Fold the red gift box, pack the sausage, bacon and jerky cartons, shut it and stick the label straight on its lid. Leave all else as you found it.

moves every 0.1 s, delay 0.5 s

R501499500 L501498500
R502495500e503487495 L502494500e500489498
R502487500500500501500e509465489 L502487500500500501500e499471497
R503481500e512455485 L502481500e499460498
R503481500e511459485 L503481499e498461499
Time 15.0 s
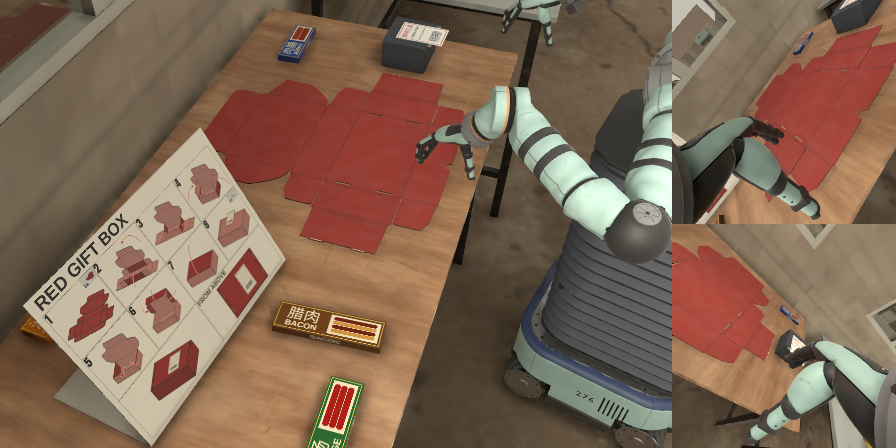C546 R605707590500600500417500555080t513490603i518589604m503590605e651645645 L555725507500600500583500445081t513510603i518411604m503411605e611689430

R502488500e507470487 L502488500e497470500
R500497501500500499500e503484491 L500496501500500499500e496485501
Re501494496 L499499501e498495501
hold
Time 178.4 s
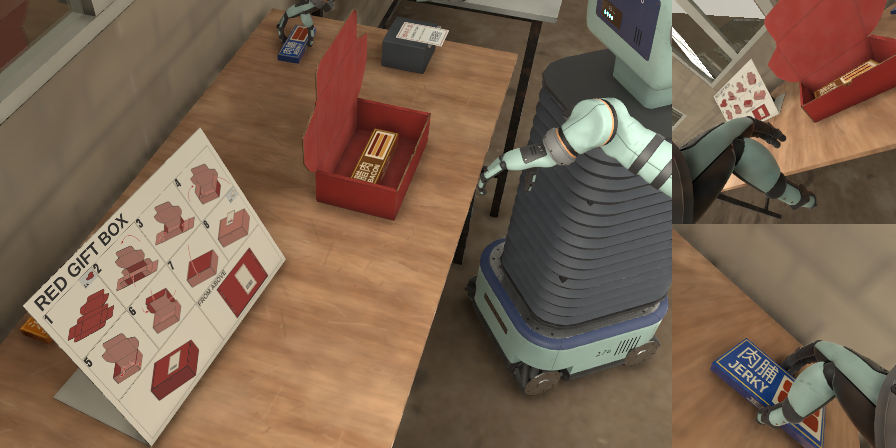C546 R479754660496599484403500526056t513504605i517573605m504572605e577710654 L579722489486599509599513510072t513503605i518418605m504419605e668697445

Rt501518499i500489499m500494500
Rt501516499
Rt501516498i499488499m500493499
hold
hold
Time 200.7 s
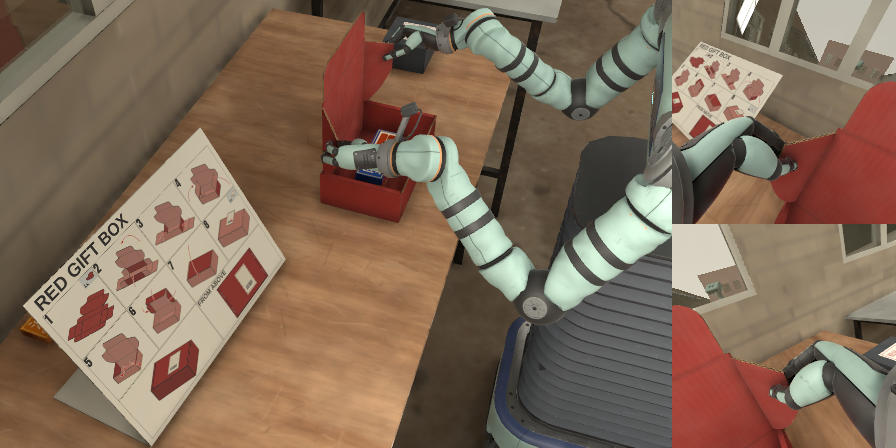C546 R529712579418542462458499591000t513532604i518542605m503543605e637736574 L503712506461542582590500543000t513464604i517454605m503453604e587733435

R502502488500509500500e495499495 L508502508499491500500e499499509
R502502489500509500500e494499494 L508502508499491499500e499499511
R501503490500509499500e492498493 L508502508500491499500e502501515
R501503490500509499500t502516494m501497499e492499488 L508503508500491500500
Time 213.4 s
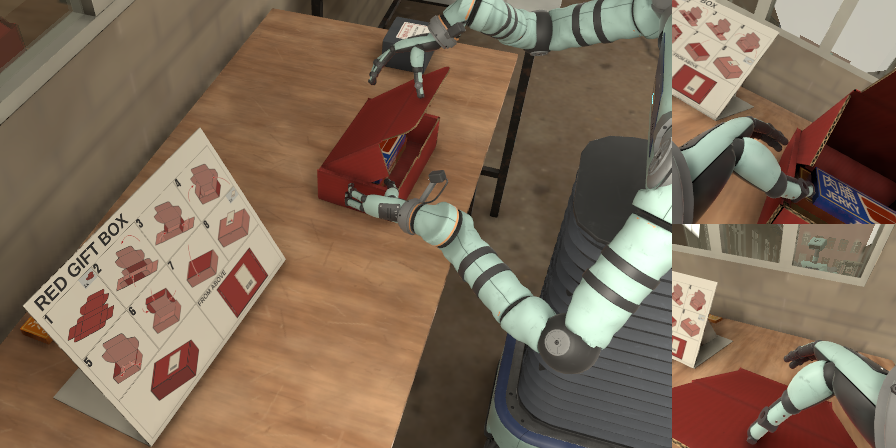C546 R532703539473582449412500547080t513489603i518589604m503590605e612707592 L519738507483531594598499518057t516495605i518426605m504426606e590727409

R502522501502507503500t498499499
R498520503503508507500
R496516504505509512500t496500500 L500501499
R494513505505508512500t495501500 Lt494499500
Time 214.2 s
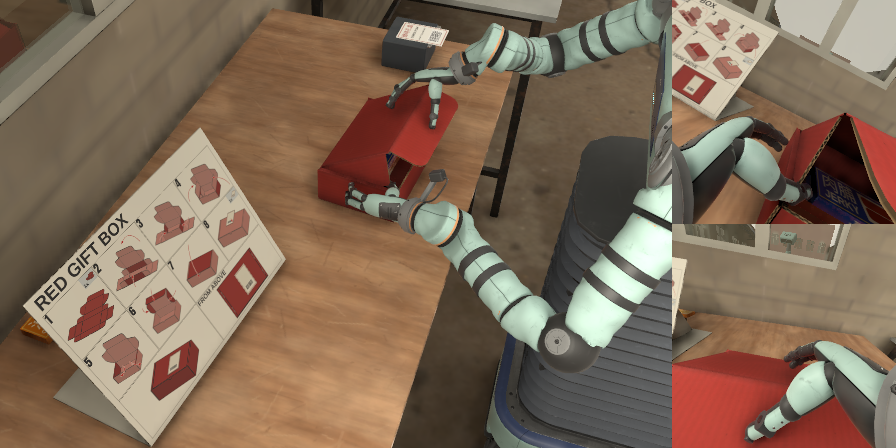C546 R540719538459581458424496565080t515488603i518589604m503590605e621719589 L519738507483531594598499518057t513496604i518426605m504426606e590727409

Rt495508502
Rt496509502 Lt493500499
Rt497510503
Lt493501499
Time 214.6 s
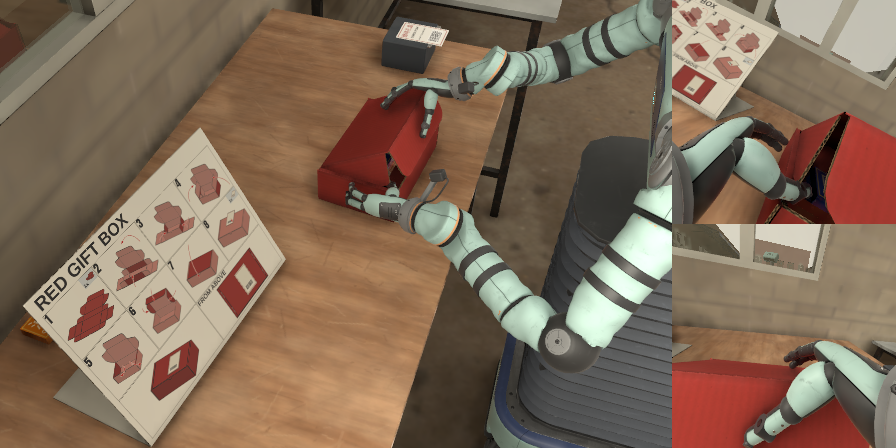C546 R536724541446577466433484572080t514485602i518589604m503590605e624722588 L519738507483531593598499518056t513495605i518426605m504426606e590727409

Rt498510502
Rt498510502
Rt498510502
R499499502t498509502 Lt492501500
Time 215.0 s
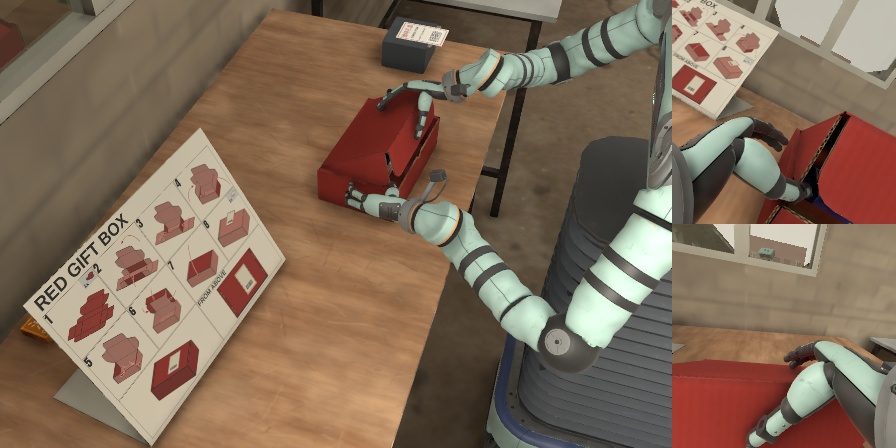C546 R534725541446577467434485574080t512486602i518589604m503590605e624722587 L519738507483531593598499518056t513495604i518426605m504426606e590727409

Rt498509502
hold
Rt498509502 Lt492500499
R499499502500501500500 L501500498
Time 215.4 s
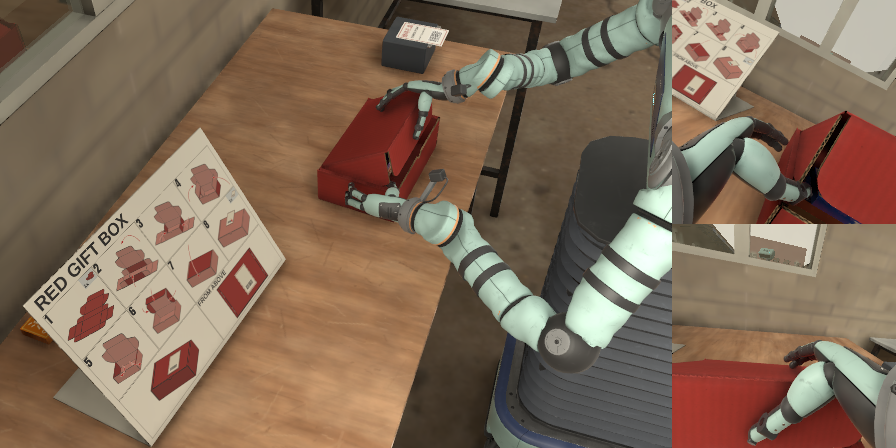C546 R534725541446577467434485574080t512489603i518589604m503590605e624722587 L519738507483531593598499518056t513495604i518426605m504426606e590727409

L502497496
R498499502500500500500t498507501 L503493491500500500500
Rt498506501 L505489482
R500499501t498504500 L506486474
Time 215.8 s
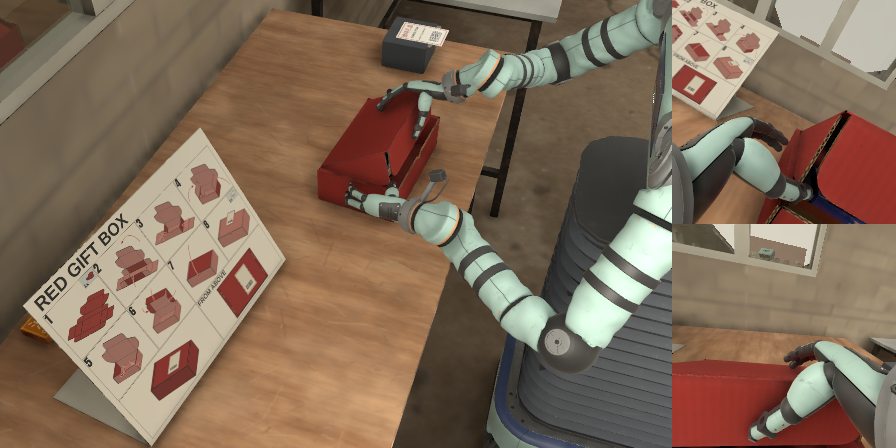C546 R534725541446577467434485574080t513491603i518589604m503590605e624722587 L519738507483531593598499518058t513496605i518426605m504426606e590727409

R502502500502500503500t498503500 L507484472t497500499e505482472
R503506499504500507500 L506481472t502500500e503479472
R504509500504501509500 L503474471t506500501e501474471
R505510500504501510500m500498500 L501468471e499468471
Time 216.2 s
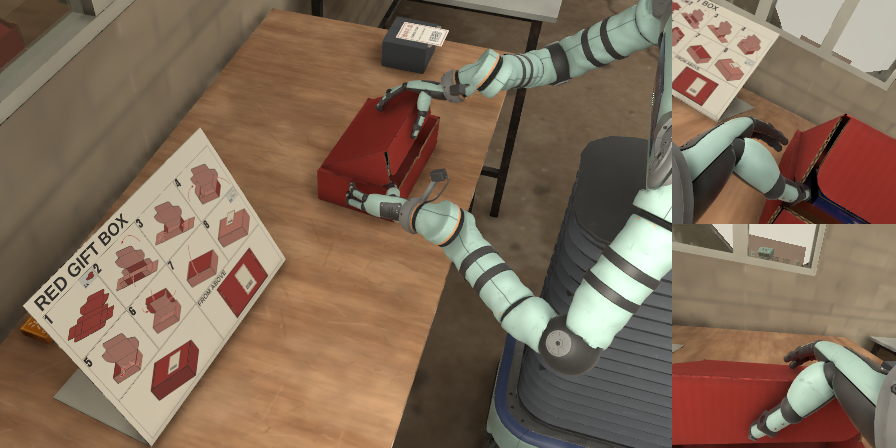C546 R534725542446577467434486574080t513491603i518589604m503590605e623722587 L520737505483531593598498519057t510496604i518426605m504426606e590726407

R504510499504500510500 L500465472e499463472
R503509500503500507500m499497500 L500468475t502499500
R503504500499500497500t499502500 L500481485
R502501500496500489500m499497501e494498497 L500493496
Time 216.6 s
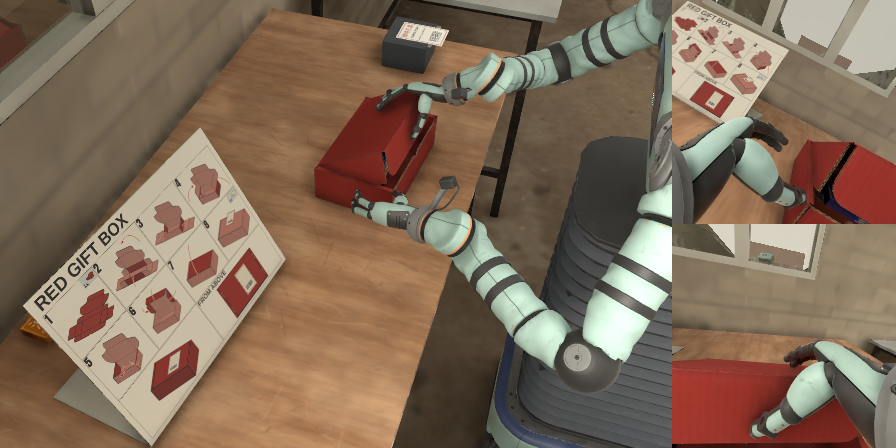C546 R534726541442575469435481574080t512493603i518589604m504591605e625723588 L522730493482531593598499519057t506496604i518426605m504426606e593719395

R502501501494500486500
R502503501494500486500m497494502
R502504500494500488500t501501500m497494502
R501504500495500489500t501498500m497494501
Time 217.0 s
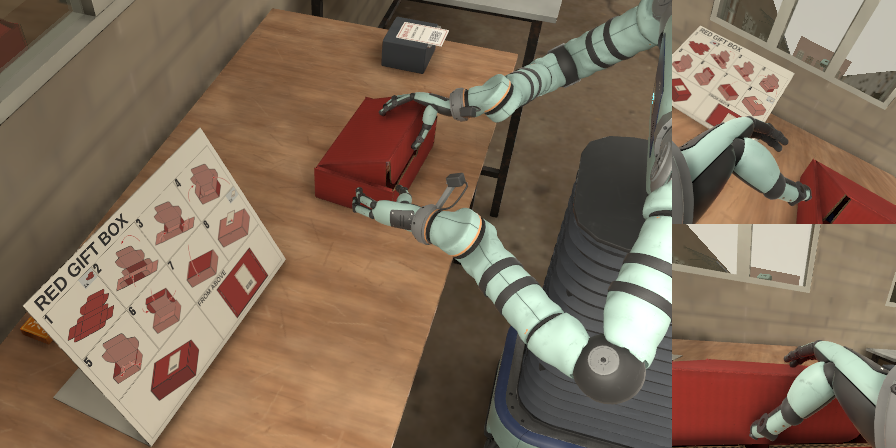C546 R535730541433569473439469573080t512492603i518589604m504591605e629725589 L522717480483531593598499519057t512496605i518426605m504426606e593704383

R501504500495500490500t502497500m497494501
R501505500496500491500m497493501
R501504501497500493500t501498500m497494501e495497499
R501503500497500495500
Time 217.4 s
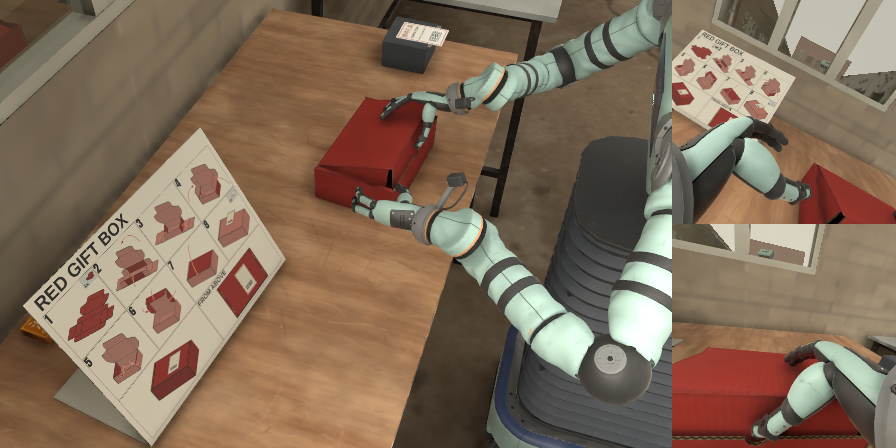C546 R537731540446578467434485574080t511493603i518589604m505592605e627725587 L521715479483531593598499519056t512495605i518426605m504426606e593702382

Rm497495501
hold
hold
Rm496494502
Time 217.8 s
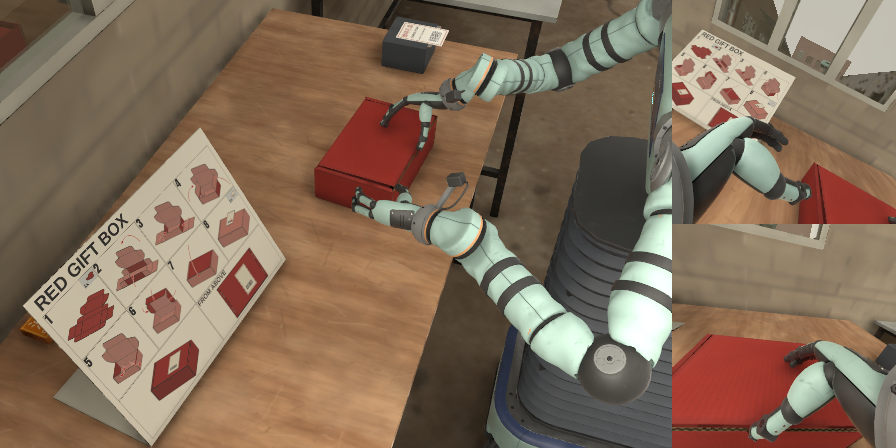C546 R537734540458582462433500574080t513491603i518589604m504590605e625725585 L521715479483531593598499518056t512495605i518426605m504426606e593702382

hold
hold
Rm495494501
hold
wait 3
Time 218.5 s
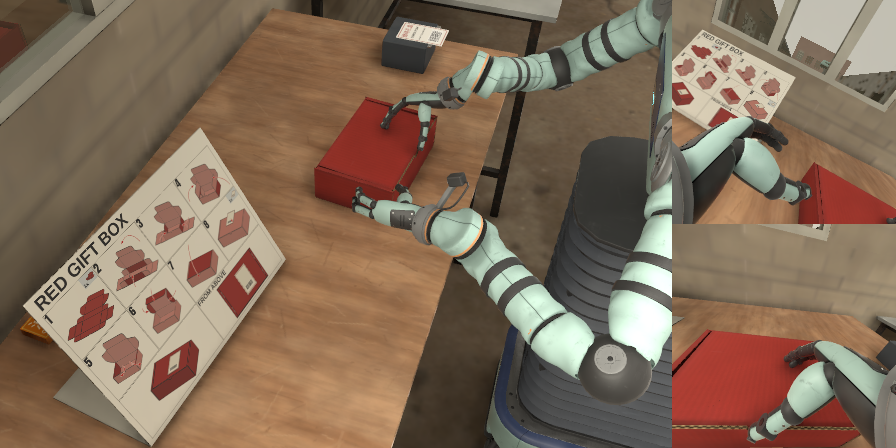C546 R537734540460583461433503574080t513490603i518589604m504590605e624724585 L521715479483531593598499518056t512495605i518426605m504426606e593702382

Rm495495502
hold
hold
Rm495494501
hold
hold
hold
hold
hold
hold
hold
Rm494494501
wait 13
Rm495494500
hold
R501498501t500510501i500492501m498494500 L502499501499500500500
R502482501500501499500t500516502i500486502m500490501 L508501499494503502500
R503469502501500500500t500517501i500485501m501487500 L513502498490505503500
R505472509505498501500t500514500i500487500m502488500 L511501498487507503500
R506481518509498503500t500511500i500489500m501488500e500490516 L508499500485508504500
R507489525512497504500t500510500i500489500m500488500 L507499501485508504500
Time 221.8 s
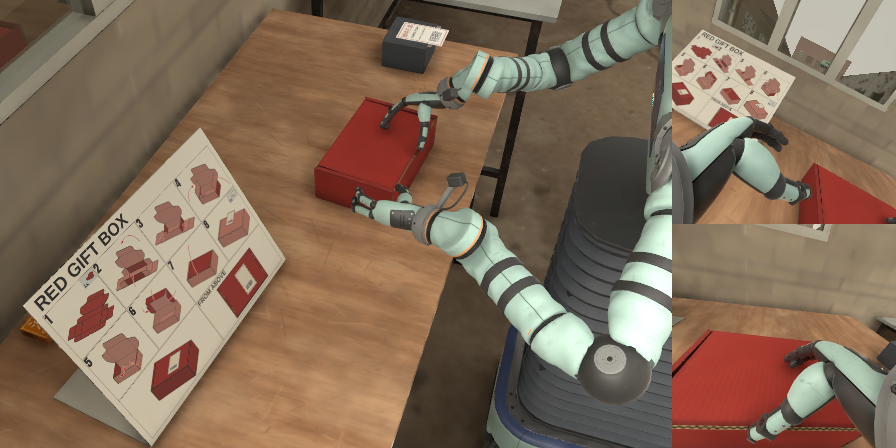C546 R537734540460583461433503574080t513490603i518588604m503589605e624724585 L521715479483531593598499519056t512495605i518426605m504426606e593702382

R508493527513496505500t500504500i500495500m500488500 L507500500485508504500
R509494527513496505500t500503500i500495500m500495500 L506500500485508504500
R509494527513496504500t500503500m500496500 L506500500485508504500
R509494527513496504500t500504500i500496500m500499500 L507500499485508505500
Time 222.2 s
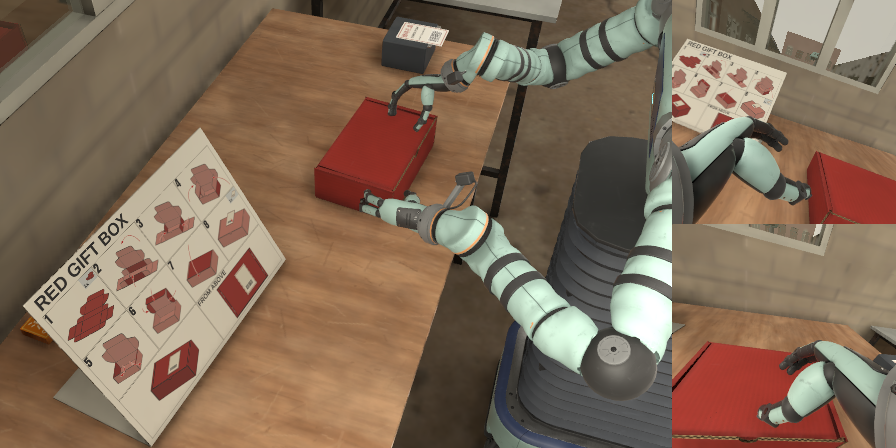C546 R538724543460585465432498573051t513509604i518571605m503574605e622722585 L525717478489545588599506510056t512495605i518426605m504426606e592695379

R509494527513496505500t500499500i500499500e516486527 L507500499485507504500
R509495528513497505500t499500500e517484527 L507499500485507504500
R509495528513497505500m500499500 L507500500484508504500
R509494527513496505500t500501500 L507500501484508504500
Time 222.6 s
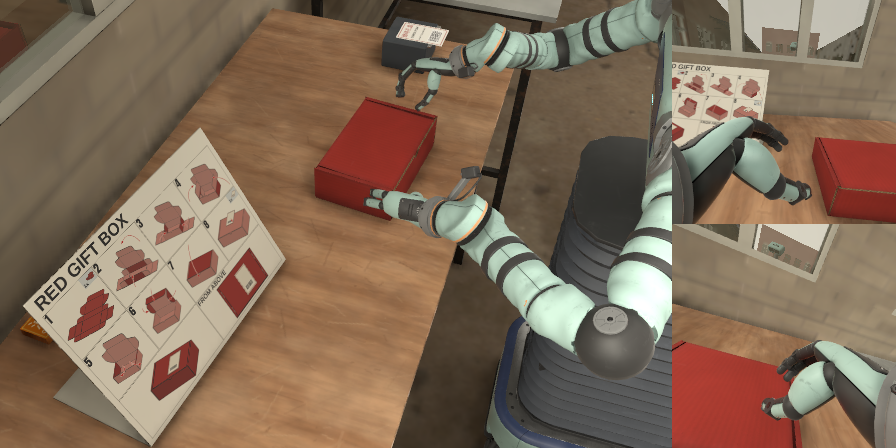C546 R541721555456587480429480567035t513515604i518562605m503563605e626719595 L528718478495563577599513496056t512495605i518426605m504426606e587682378

R509495527513496504500 L507500501485508504500
R509495527513496504500 L507501500485508504500
R509494527513496505500e521480520 L507501500485508504500
R509495527513496505500e522479519 L508500501485508504500
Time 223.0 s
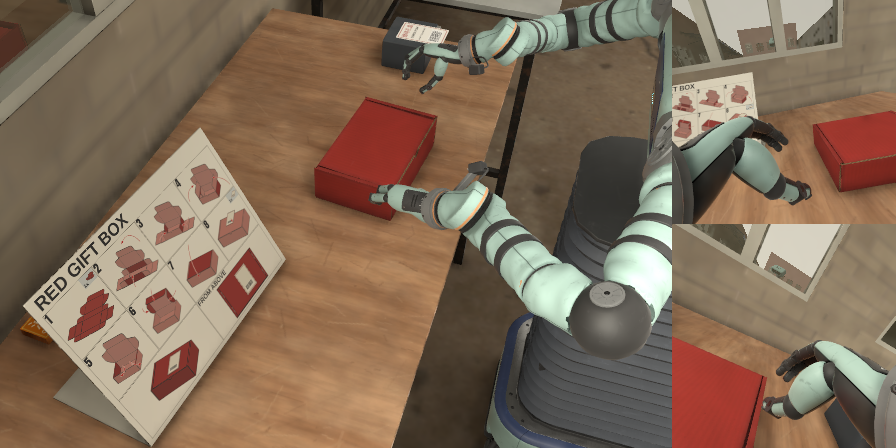C546 R545719568450587495427462557032t513516604i518560605m503562605e633713606 L531719477497579561597518481056t512495605i518426605m504426606e583673379

R508495527513496505500e522480516 L508500501485507504500
R509495527513496505500e522480513 L507501500485507504500
R508495524511497504500 L506501500487507503500
R505496513506499502500 L504500500493504502500
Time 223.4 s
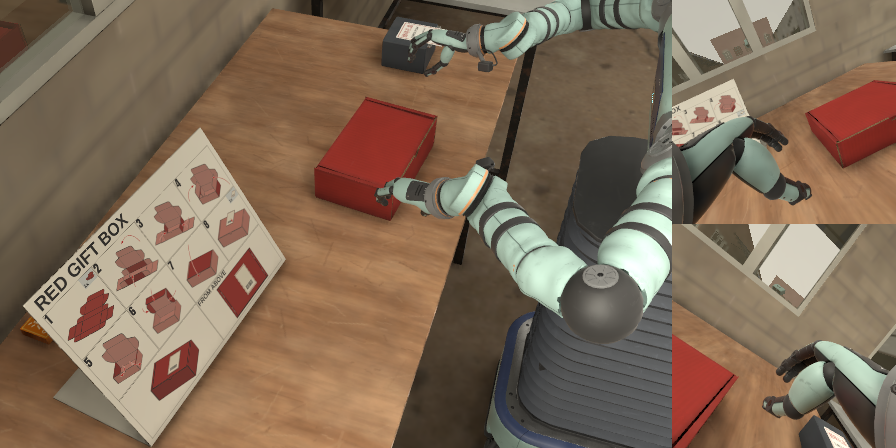C546 R548717580445583509427447543031t513517604i518561605m503561605e643706616 L533721476498591541592518466056t512495605i518426605m504426606e580668381

R502499503502500501500
hold
L500498500500500500500
R501498500 L501498500
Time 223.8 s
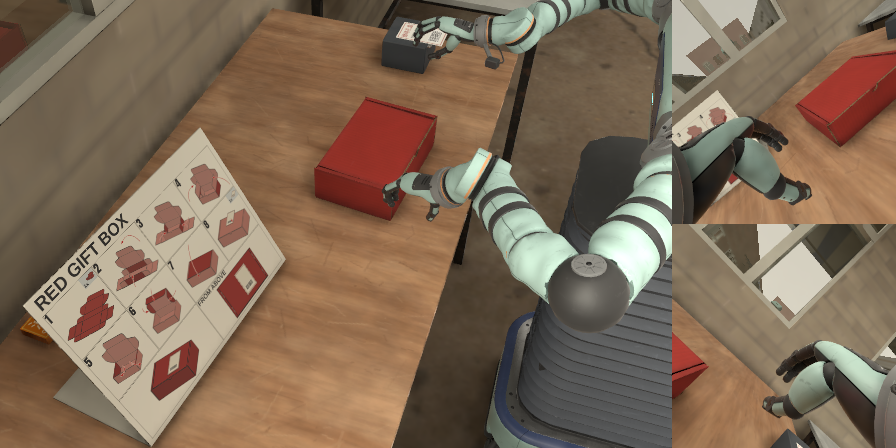C546 R552715592438576521429435527031t513517604i518561605m503561605e653697623 L536722476495598521586514452056t512495605i518426605m504426606e577667384

hold
hold
hold
L501499499
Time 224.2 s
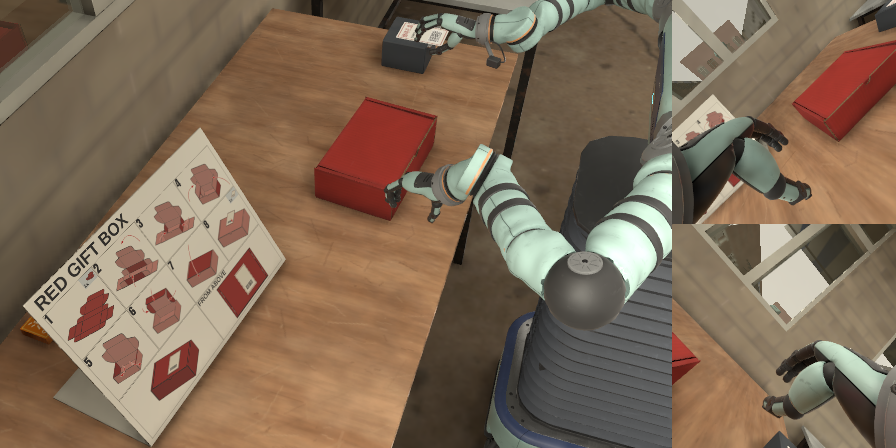C546 R552715594437574523430433524031t513517604i518561605m503561605e656695624 L536722476495598517585513449056t512495605i518426605m504426606e576667385

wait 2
R511506517501500505500
R522514534503500511500e538496505
R527518539504500513500e541497502
R527519538504500512500e537500499
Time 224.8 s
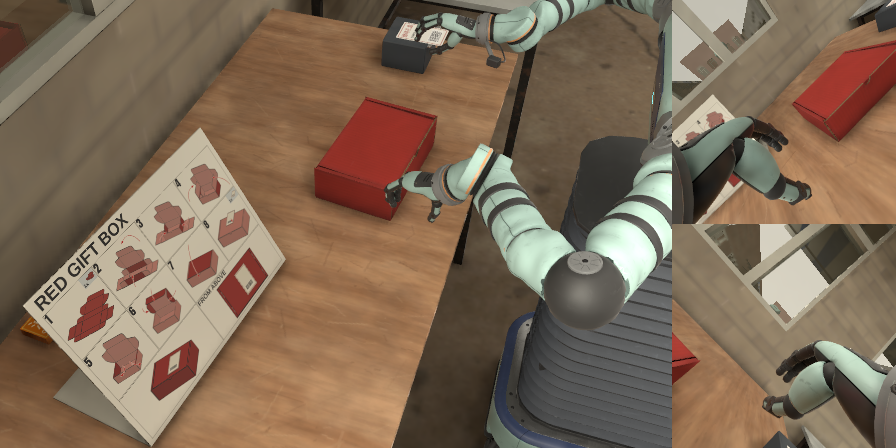C546 R552715594437574523430433524031t513517604i518561605m503561605e656695624 L536722476495598517585513449056t512495605i518426605m504426606e576667385

R526519538504500512500e532503496
R524520537504500512500e527508494
R524521537504500511500e522510493
R525522537503500510500e517509494 L501499500
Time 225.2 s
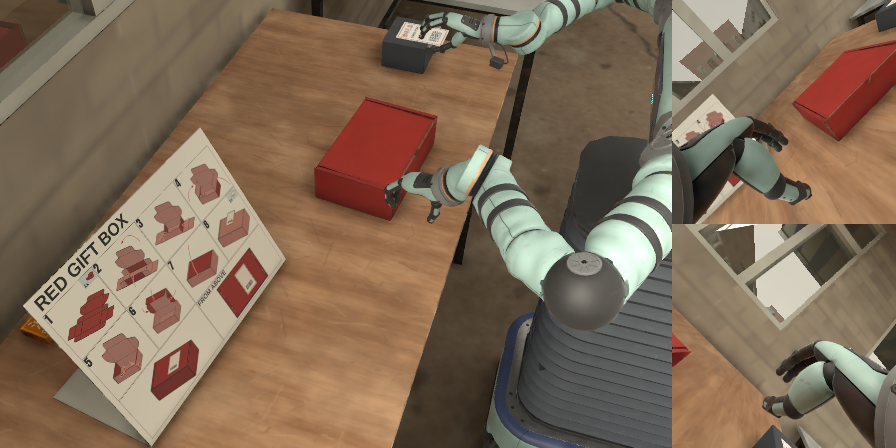C546 R556718602432568525435427523031t513517604i518561606m503561605e665694625 L536722475495598517585513449056t512495605i518426605m504426606e576667385

R525520537502501507500e512505496
R522519534501501503500
R513511520
R505502506
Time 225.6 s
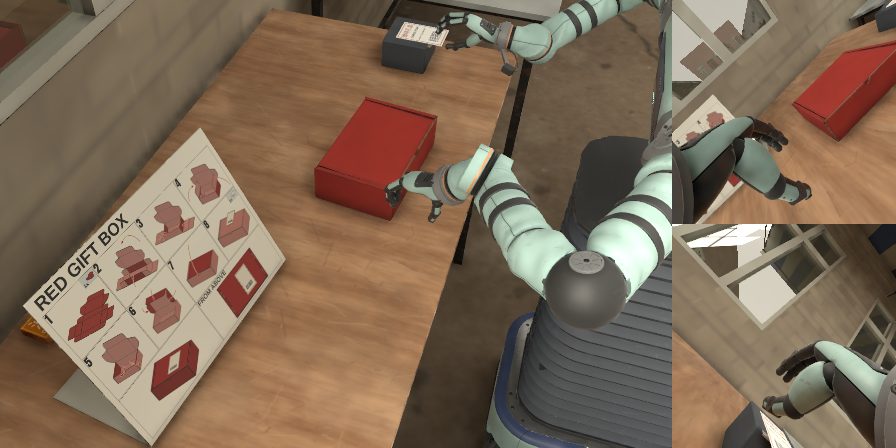C546 R567726619420553528450415518031t513517604i518561606m503561605e679694624 L537722476494598517585513449056t512495605i518426605m504426606e576666385

hold
hold
hold
hold
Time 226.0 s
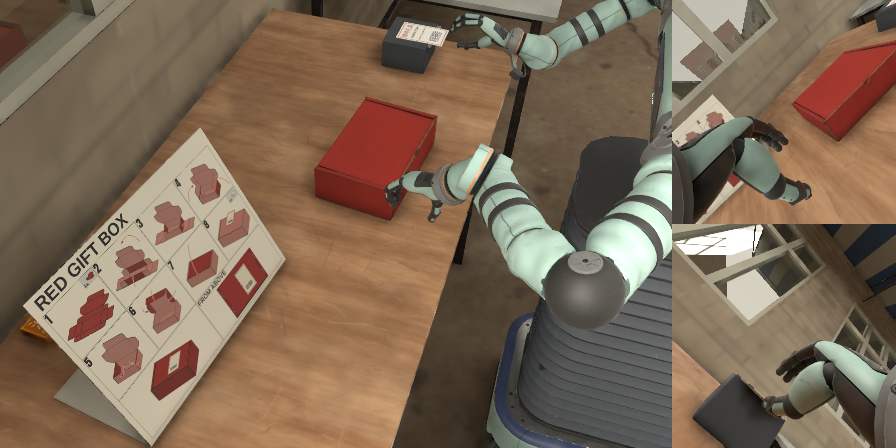C546 R578735635415544530458410515031t513517604i518561606m503561605e686696622 L537722476495598517585513449056t512495605i518426605m504426606e575667385

R500499499
hold
hold
hold
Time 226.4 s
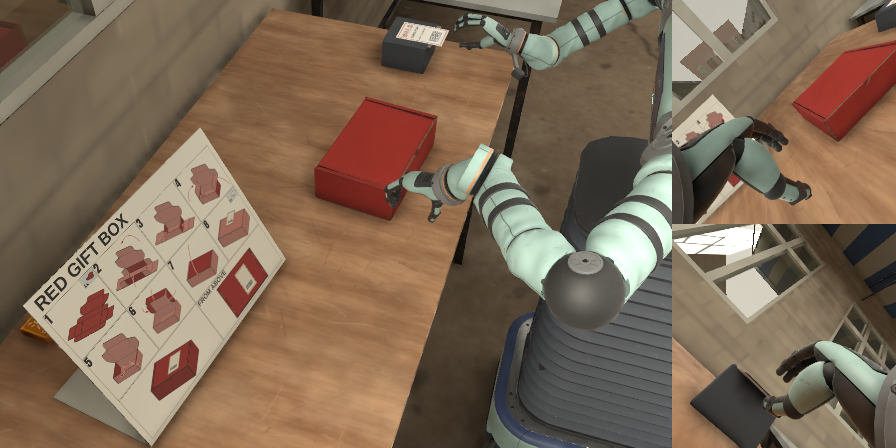C546 R579736636416544530458410515031t513517604i518561606m503561605e686696622 L537722476495598517585513449056t512495605i518426605m504426606e575667385

R493501502
R485504505
R481503506
R481501506
R485500505500500500500
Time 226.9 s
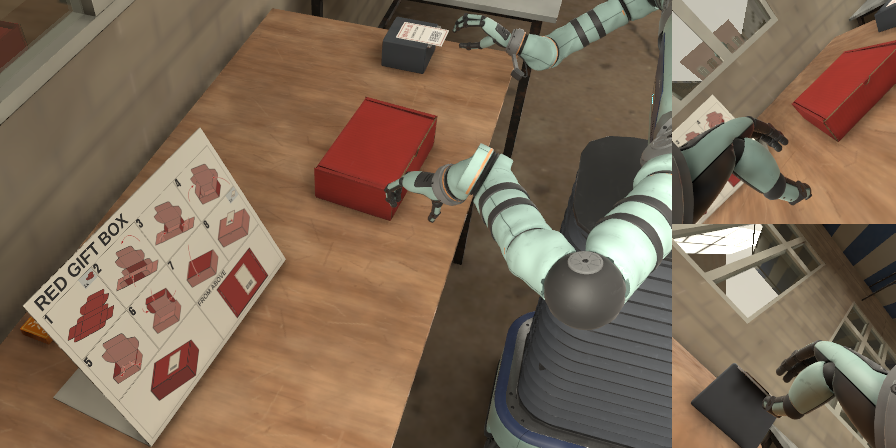C546 R579736636416544531458410515031t513517604i518561606m503561605e686696622 L537722476495598517585513449056t512495605i518426605m504426606e575667385

R491498503
hold
R500498500
hold
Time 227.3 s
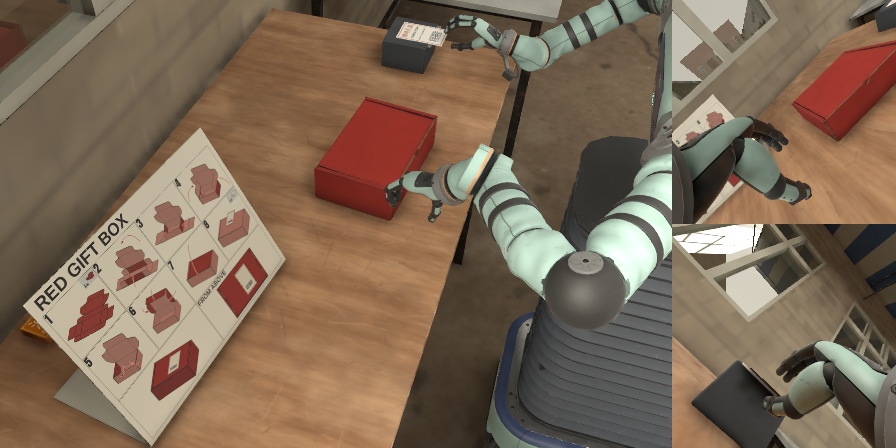C546 R573738638415544531459410515031t513517604i518561606m503561605e681700621 L537722476495598517585513449056t512495605i518426605m504426606e575667385

hold
Rt500503500i500497500m500497500
Rt500505500i500494500m500495500
Rm500495500
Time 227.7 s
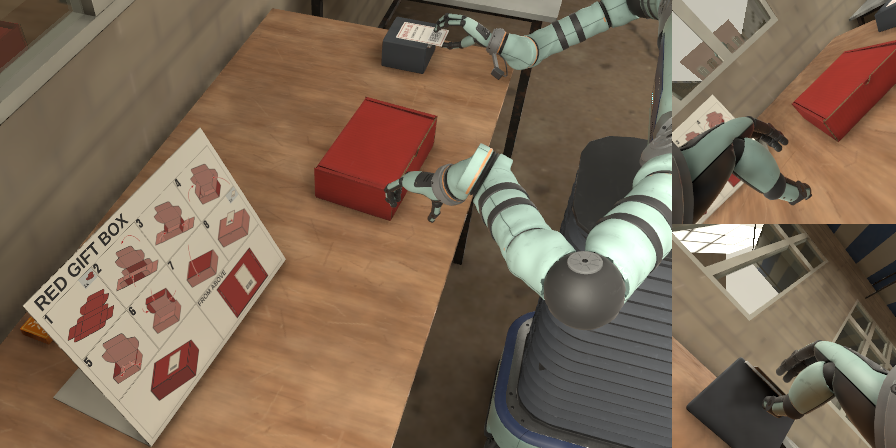C546 R568738640415544530459410515031t513517604i518561606m503561605e677702621 L537722476494598517585513449056t512495605i518426605m504426606e575667385

Rt500504500i500494500m500495500
Rt500504500i500494500m500495500
Rt500504500i500494500m500495500
Rt500504500i500494500m500495500
Rt500504500i500494500m500495500
Rt500505500i500494500m500495500
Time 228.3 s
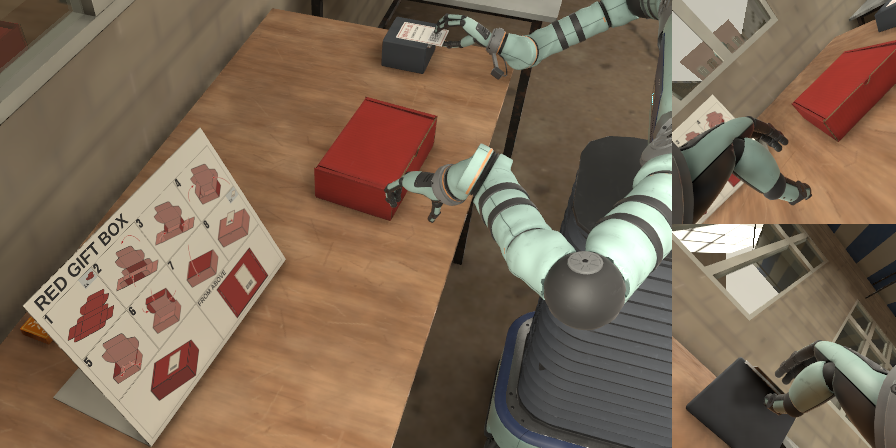C546 R568738640415544530459410515023t513521604i518556606m503557605e677702621 L537722476495598517585513449056t512495605i518426605m504426606e575667385

Rt500505500i500494499m500495500
Rt500505500m500495500
Rt500505500i499498500m500495500
Rt500504499i499496499m500499499
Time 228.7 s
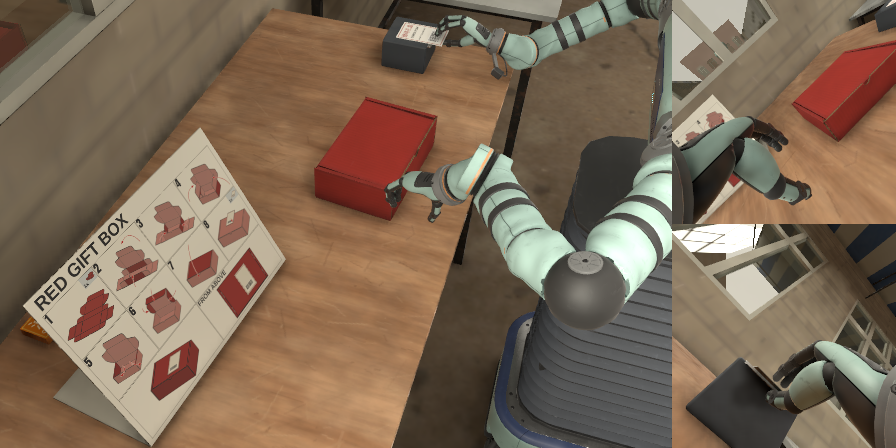C546 R568738640416544530459410515012t513525605i518549606m503551605e677702621 L537722476495598517585513449056t512495605i518426605m504426606e575667385

Rt501511496i499491497m500497498
Rt502517492i499486493m501495496
Rt502518492i498485493m501494497
Rt502519492i499484493m500493497
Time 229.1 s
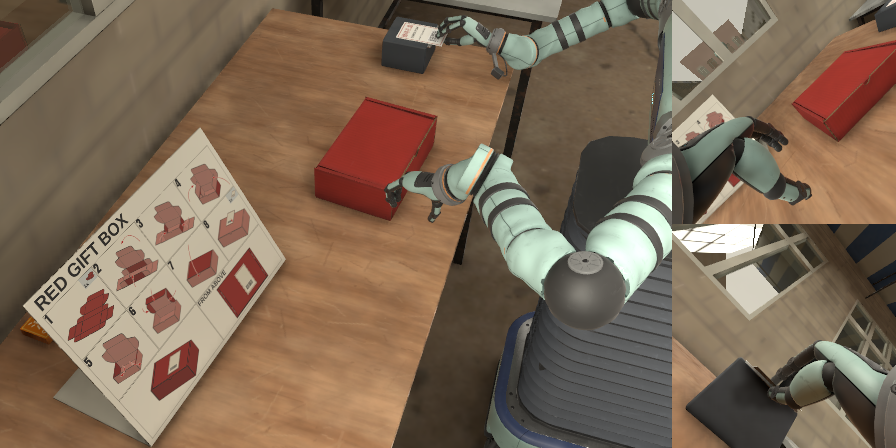C546 R568738640415544530459410515002t513530605i518544606m503545606e677702621 L537722476495598517585513449056t512495605i518426605m504426606e575667385

Rm500493497
Rt502517493
hold
hold
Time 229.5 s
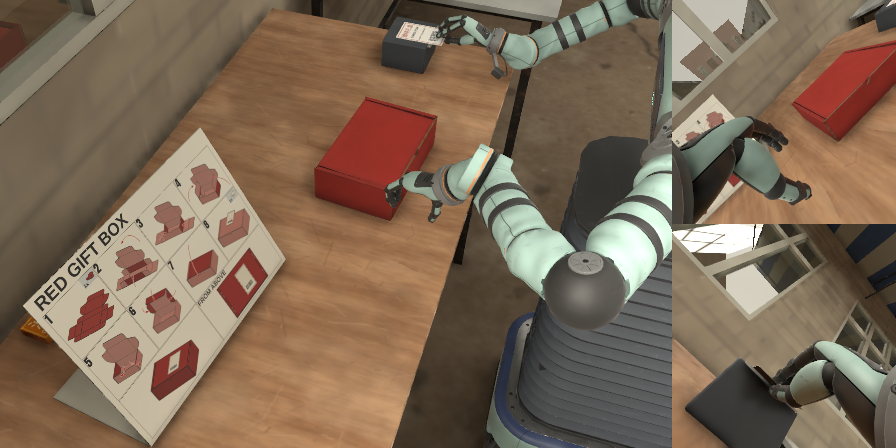C546 R568738640415544530459410515000t513533604i517543606m503544605e677702621 L537722476495598517585513449056t512495605i518426605m504426606e575667385

R502495499
R503490498
R506483497
R509477497
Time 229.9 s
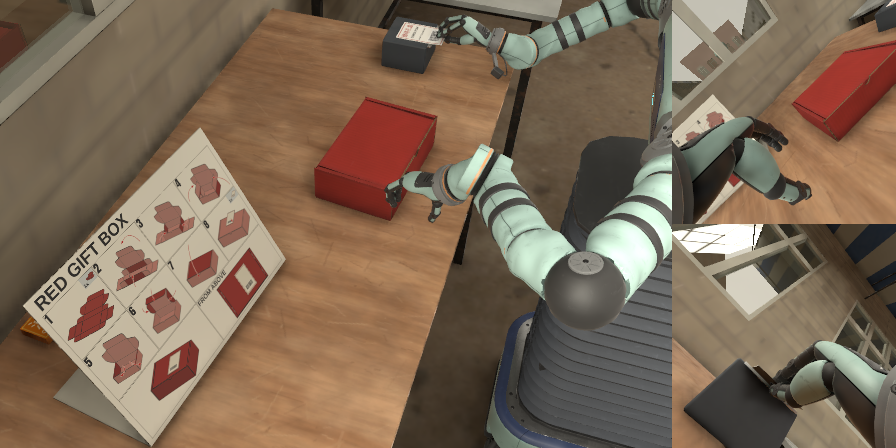C546 R568738640415543531459410515000t513533604i518542605m504543605e677702621 L537722476494598517585513449056t512495605i518426605m504426606e575667385

R511470496e510476507
R512465495e510469508
R512458496
R510455493
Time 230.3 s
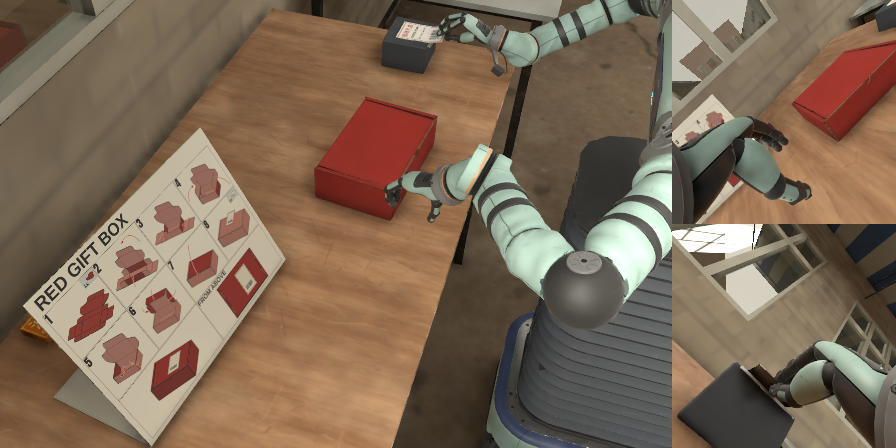C546 R568735640415544531459410515000t513533604i518541605m504542605e678701622 L536722476495598517585513449056t512495605i518426605m504426606e575667385

R501468475
R493485458e495507500
R490493451501499502500e491520499
R489494450e487527497
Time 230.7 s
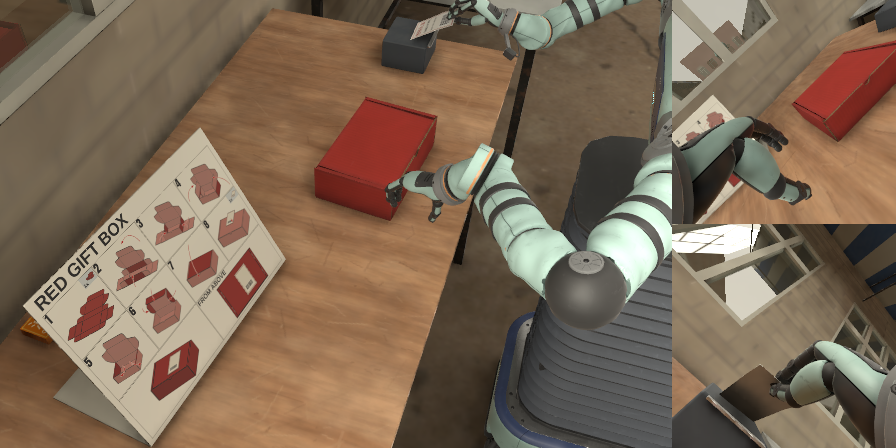C546 R573722638416544531458410515000t513533604i518540605m504542605e683690625 L537722476494598517585513449056t512495605i518426605m504426606e576667385

R489494450500499502500e484530495
R490494450500499502500e481532493
R490494450e477534491
R490494450501499501500e474535488
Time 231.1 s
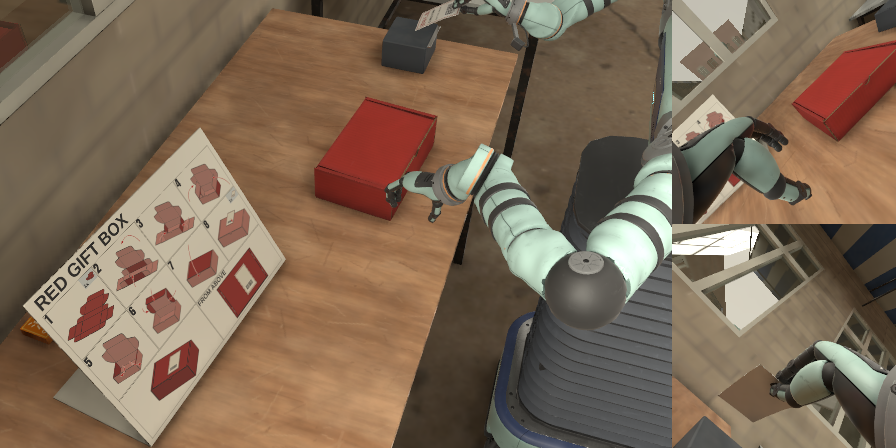C546 R572711626416544531459410515000t513533604i518540605m504542605e685682626 L537722476494598517585513449056t512495605i518426605m504426606e575667385

R490494451501499502500e472535485
R490494451e469534481
R490494451500499502500e467533477
R490494451e466530474
